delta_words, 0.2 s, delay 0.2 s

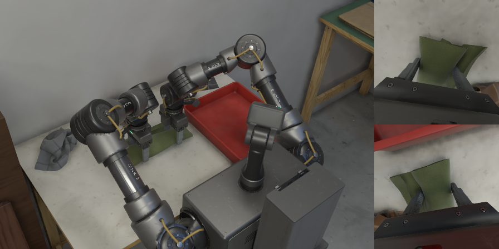R -12 1197 1195, 0 100 0, 60 0 -80, 68. L -131 1197 1112, 0 100 0, -60 0 80, 78. Base. Camera 1212, 2 69 72, 100 -3 0

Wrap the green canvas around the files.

R left 2 away 1 tipaway 0 close 3 L left 2 away 2 close 6 B500500500
